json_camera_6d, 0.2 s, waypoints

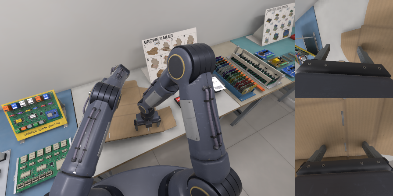R 0 163 799, 0 62 79, 98 -15 12, 110. L -275 -26 900, -61 51 61, 78 26 57, 82. Base. Head -10 52. Camera 1544, 0 -62 -79
{"right": {"position": [0.000, 0.163, 0.799], "rotation": [-0.187, -0.774, 0.605, 0.982, -0.147, 0.116], "gripper": 0.110}, "left": {"position": [-0.275, -0.026, 0.900], "rotation": [-0.136, -0.822, 0.552, 0.778, 0.257, 0.573], "gripper": 0.082}, "base": [0.000, 0.000, 0.000], "head": [-0.175, 0.906]}

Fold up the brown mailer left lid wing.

{"right": {"position": [0.000, 0.172, 0.810], "rotation": [-0.186, -0.773, 0.606, 0.983, -0.145, 0.116], "gripper": 0.110}, "left": {"position": [-0.276, -0.025, 0.901], "rotation": [-0.136, -0.822, 0.553, 0.778, 0.257, 0.573], "gripper": 0.082}, "base": [0.000, 0.000, 0.000], "head": [-0.177, 0.907]}
